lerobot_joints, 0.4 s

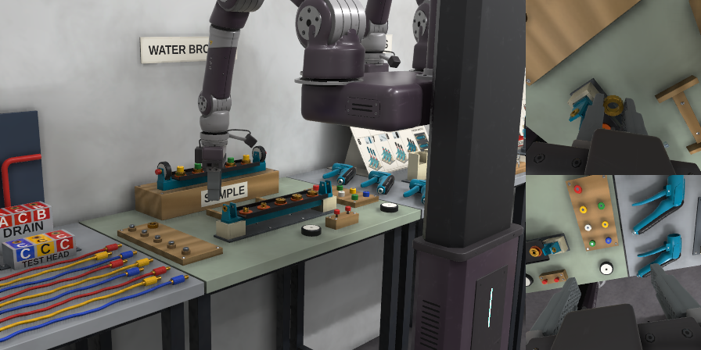R joints 28 31 13 113 0 24 -28, 377 -357 1076, 0 0 -100, 0 -100 0, 94. L joints -4 47 45 74 -1 14 50, 442 166 899, 2 1 -100, 71 -71 1, 26. Torso joints 883. Base. Camera -739 1107 1298, 71 -66 -23, -68 -73 0
{"right_j1.pos": 28.0, "right_j2.pos": 30.6, "right_j3.pos": 12.8, "right_j4.pos": 112.7, "right_j5.pos": -0.1, "right_j6.pos": 23.9, "right_j7.pos": -27.9, "right_grip.pos": 100, "left_j1.pos": -3.6, "left_j2.pos": 46.6, "left_j3.pos": 44.9, "left_j4.pos": 73.6, "left_j5.pos": -1.3, "left_j6.pos": 13.9, "left_j7.pos": 50.0, "left_grip.pos": 27, "t1.pos": 882.5, "forward.pos": 0.0, "left.pos": 0.0, "turn_left.pos": 0.0}

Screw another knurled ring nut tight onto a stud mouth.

{"right_j1.pos": 28.0, "right_j2.pos": 30.6, "right_j3.pos": 12.8, "right_j4.pos": 112.7, "right_j5.pos": 0.0, "right_j6.pos": 23.9, "right_j7.pos": -28.0, "right_grip.pos": 100, "left_j1.pos": -17.4, "left_j2.pos": 39.0, "left_j3.pos": 48.3, "left_j4.pos": 80.7, "left_j5.pos": -1.9, "left_j6.pos": 11.2, "left_j7.pos": 98.2, "left_grip.pos": 0, "t1.pos": 882.5, "forward.pos": 0.1, "left.pos": 0.0, "turn_left.pos": 0.0}
